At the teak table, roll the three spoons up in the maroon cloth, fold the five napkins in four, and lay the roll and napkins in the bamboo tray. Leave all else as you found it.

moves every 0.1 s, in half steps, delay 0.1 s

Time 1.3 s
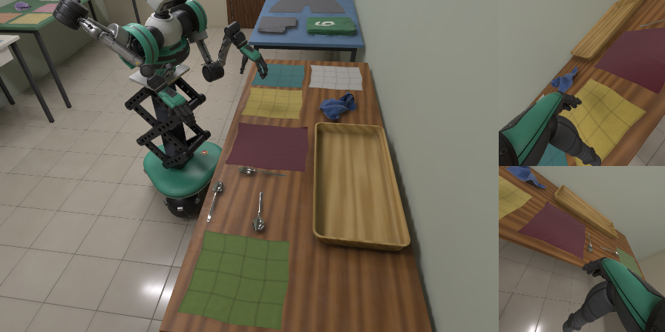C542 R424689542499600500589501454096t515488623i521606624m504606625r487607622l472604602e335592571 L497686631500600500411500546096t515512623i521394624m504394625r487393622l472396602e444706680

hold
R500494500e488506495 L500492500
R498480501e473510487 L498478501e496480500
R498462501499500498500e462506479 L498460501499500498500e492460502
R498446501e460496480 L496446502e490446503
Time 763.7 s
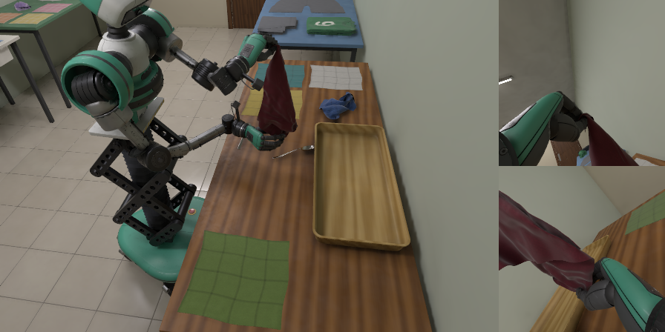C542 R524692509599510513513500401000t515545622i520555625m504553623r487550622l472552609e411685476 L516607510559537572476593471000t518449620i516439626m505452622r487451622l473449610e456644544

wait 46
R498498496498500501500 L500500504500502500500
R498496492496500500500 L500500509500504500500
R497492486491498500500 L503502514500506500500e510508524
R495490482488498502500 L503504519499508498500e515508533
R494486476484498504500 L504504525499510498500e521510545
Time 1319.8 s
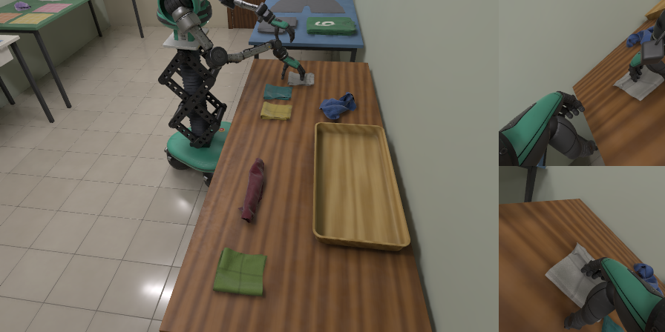C542 R553722687498600500600502500089t515494624i521599626m504599625r488600622l472600605e455672647 L547692746524597492408526530060t515490624i522416625m504416625r487416622l473413610e464654828

R523500497
R523500497500502500500m501502500
R520500499
hold
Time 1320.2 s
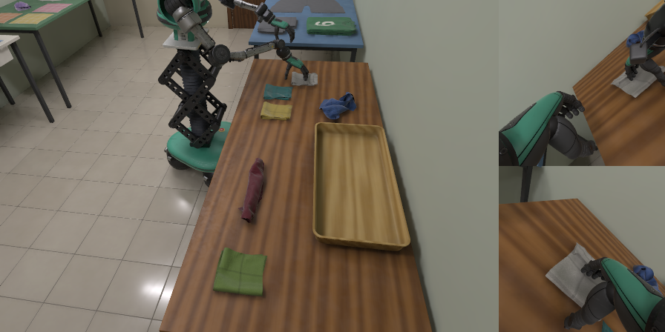C542 R558722686498600500600502499090t515494624i521599626m504600625r488600622l472600605e458670649 L547692746524597492408526530060t515490624i522416625m504416625r487416622l473413610e464654828

hold
hold
R508500498
R519500497500502500500
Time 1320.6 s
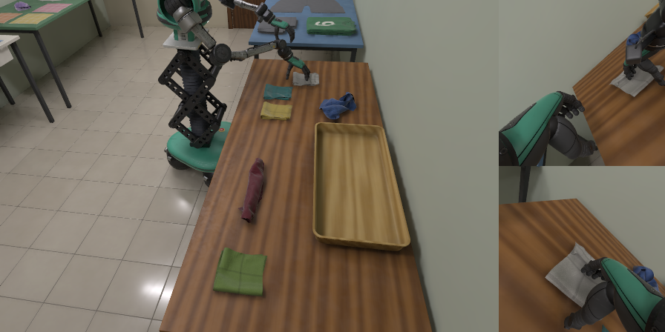C542 R559722686499600500600501498090t515494624i521599626m505600625r488600622l472600605e459670650 L547692746524597492408526530060t515490624i522416625m504416625r487416622l473413610e464654828

R523500497m499500500
R524500499500502500500
R523500497500502500500
R523500497
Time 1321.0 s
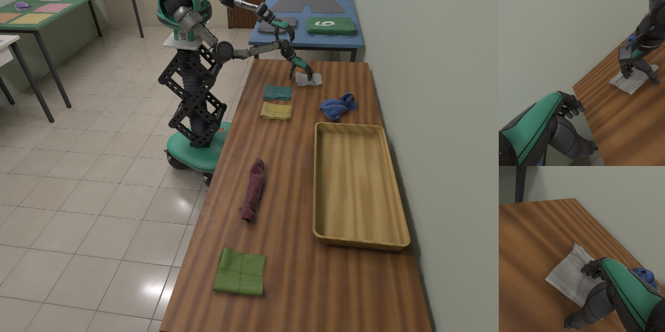C542 R564722686499600500600501497090t515494624i521599626m504600625r488600622l472600605e462668652 L547692746524597492408526530060t515490624i522416625m504416625r487416622l473413610e464654828

R523500497500502500500
R523500497500502500500
R521500498m500499500
R523500497500502500500
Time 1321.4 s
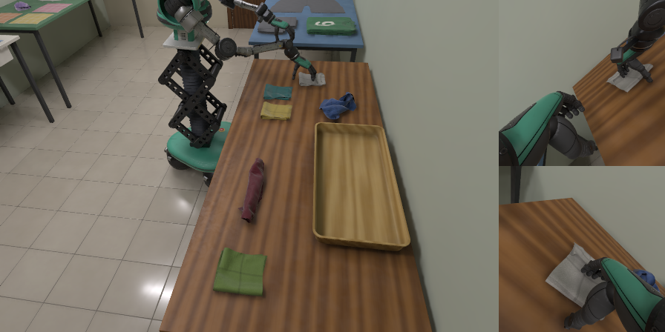C542 R569722685498600500600502496090t515494624i521599626m504600625r488600622l472600605e466665655 L547692746524597492408526530060t515490624i522416625m504416625r487416622l473413610e464654828

R524500499
R523500497500502500500m500501501
R523500497499502498500
R523500497
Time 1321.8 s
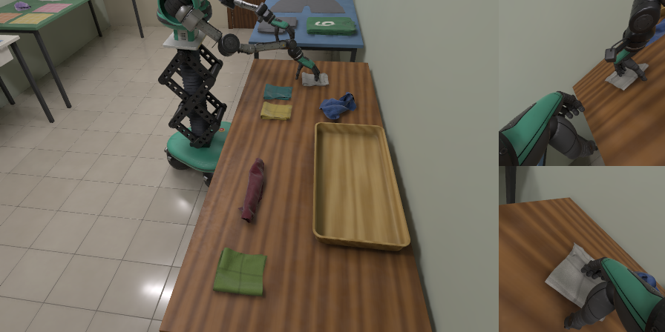C542 R573722685499600500600501495089t515494624i521599626m504599625r488600622l472600605e469662659 L547692746524597492408526530060t515490624i522416625m504416625r487416622l473413610e464654828

R523500497500502500500
R521500498
R512500498500502500500m501501500
hold
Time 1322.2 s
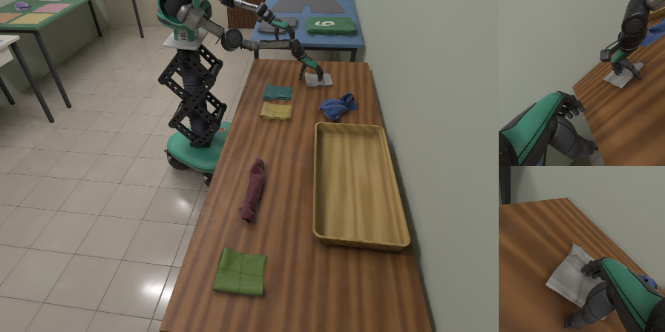C542 R578722684499600500600501494089t515494624i521599626m504599626r488600622l472600605e473657663 L547692746524597492408526530060t515490624i522416625m504416625r487416622l473413610e464654828

Rm501502499
hold
Rm500501499
R500498500t500503501m499499500r500495500 L502500499
R500494500499500498500t500508501i500497500m499498500r500494500l501495502
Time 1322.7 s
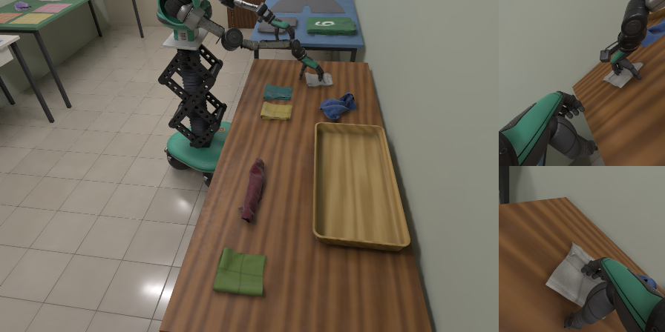C542 R578722684499600500600501493090t515494624i521599626m505600625r488600622l472600605e474656663 L547692746524597492408526530060t515490624i522416625m504416625r487416622l473413610e464654828

R499488498500500496500t500501500i500501500r500497500l501500500 L504498495499498498500
R498480496499500494500t500507501i500497501m500497501r500498500l500496502 L508498494
R495476496500500491500t500498499i500499499m500497500r500501500l500500501 L511498490501498497500
R495472498500500491500t500503500i500498500m500498500r500498500l500496502 L512498489500498496500
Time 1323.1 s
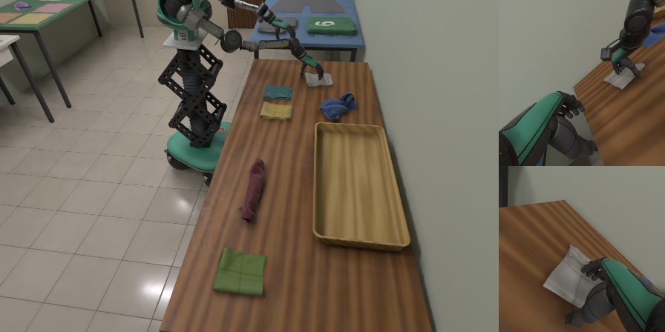C542 R578719684502600499600498493082t515500625i521597626m504597625r488595622l472597606e472658661 L548692745525596492408526529060t515490624i522416625m504416625r487416622l473413610e464655827

R495470496499500489500t500508500i500496500m500497500r499500500l500499500 L512498489
R495470496499500489500t500499500i500498500r499500500 L513498491498498496500
R493472495501500488500t500503500i500497500m500498500r500499500l500501500 L515498490
R489472492501500488500t500496499i500501499 L514498488498498496500
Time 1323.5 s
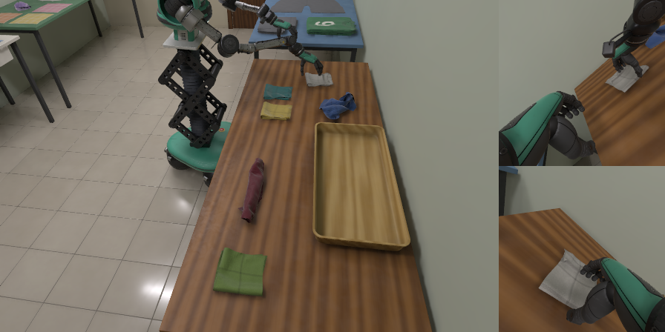C542 R577713683510600499599490493075t515503625i521593626m504594625r487595622l473593608e469662656 L551692743527596491408529528060t515490624i522416625m504416625r487416622l473413610e466657825

R485470490500500487500i500501500r501498500l500501500 L514498488499498494500
R482468487500500487500t500506500i500496500m500497500 L516498487498498492500
R478466484499498485500t499500500i500499500m500499500r500498500l500498501e470516459 L518498486498498492500
R477464483498498483500t500508500i500495500m500498500e468516456 L519496485498498492500
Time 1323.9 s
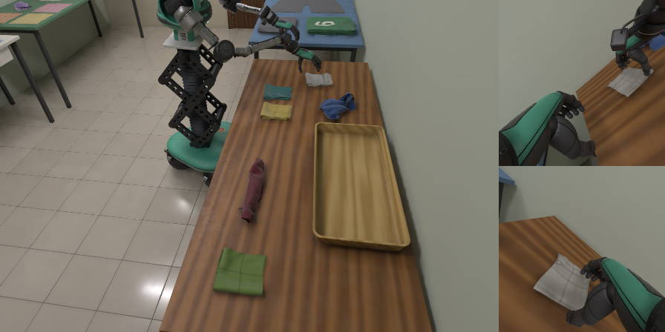C542 R574707681519598499598481493073t515504625i521592626m504592625r488593622l473593608e464666651 L554692740531595491409533526060t515490624i521416625m504416625r487416622l473413610e467659822

R472466481498498483500t500499500i500499500m500498500l500499501 L521496484498498492500
R471466479501498484500t500503500i500498500r500498500 L521496484497498490500e510506484
R470464477500498482500t500509500i500495500m500496500r500497500l500498501 L521496484497498490500
R468466478500498482500t500499500i499500500m500499500 L519496485497498490500
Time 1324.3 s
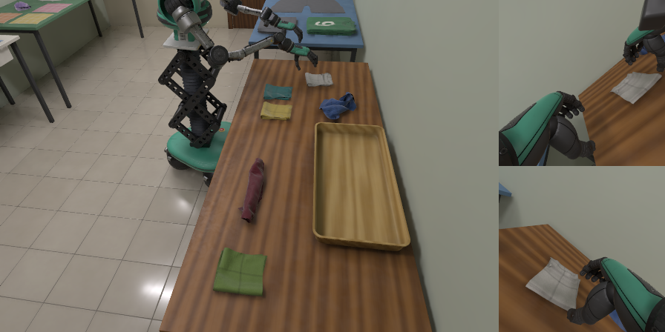C542 R570700677531595498595469495068t515506625i521590626m504590625r488591622l473592608e456669642 L559691737537592490411538525060t515490624i522416625m504416625r487416622l473413610e469661818

R469470480499498485500t500505500i500497500m500497500r500497500l500498501 L518498486497498490500
R474472480500498487500t500496500i500499500 L516496487498498492500
R477476483500498487500i500501500m500499500r500498500l500498500 L517498489498498492500
R479480486501498488500t500504500i500497500m500498500l500498500 L515498490499498494500
